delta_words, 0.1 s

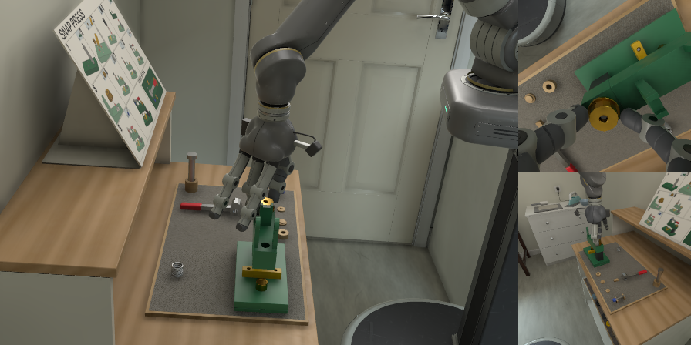R 60 625 1096, 0 100 0, -57 0 -82, 34, tips 0 -30 176, 30 123 159, 0 28 178, -30 124 158. Camera 1546, 3 46 89, 100 -7 0

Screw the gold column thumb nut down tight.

R right 0 tipaway 0 close 1t500502500i500502498m500498500r500500500
